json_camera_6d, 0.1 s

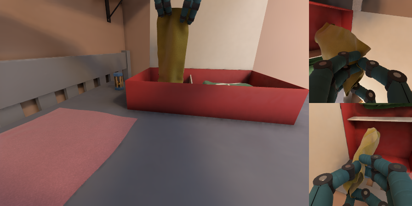R 95 -250 399, -16 68 71, -19 69 -70, 0, tips 0 -5 142, 12 5 144, -12 6 144. L 33 -281 409, 23 42 88, 6 -91 42, 0, tips 0 5 143, 12 -8 145, -12 -5 145. Base. Head 8 22. Camera 965, 0 -93 -37
{"right": {"position": [0.095, -0.250, 0.399], "rotation": [0.967, 0.252, -0.019, -0.193, 0.687, -0.701], "gripper": 0.000, "thumb": [0.000, -0.005, 0.142], "index": [0.012, 0.005, 0.144], "middle": [-0.012, 0.006, 0.144]}, "left": {"position": [0.033, -0.281, 0.409], "rotation": [-0.972, 0.045, 0.229, 0.057, -0.907, 0.418], "gripper": 0.000, "thumb": [0.000, 0.005, 0.143], "index": [0.012, -0.008, 0.145], "middle": [-0.012, -0.005, 0.145]}, "base": [0.000, 0.000, 0.000], "head": [0.138, 0.384]}

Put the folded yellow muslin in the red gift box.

{"right": {"position": [0.090, -0.245, 0.392], "rotation": [0.965, 0.259, -0.035, -0.209, 0.685, -0.698], "gripper": 0.000, "thumb": [0.000, 0.009, 0.134], "index": [0.012, -0.006, 0.138], "middle": [-0.012, -0.007, 0.138]}, "left": {"position": [0.028, -0.276, 0.402], "rotation": [-0.972, 0.042, 0.232, 0.069, -0.891, 0.449], "gripper": 0.000, "thumb": [0.000, -0.012, 0.134], "index": [0.012, 0.007, 0.138], "middle": [-0.012, 0.007, 0.139]}, "base": [0.000, 0.000, 0.000], "head": [0.139, 0.384]}
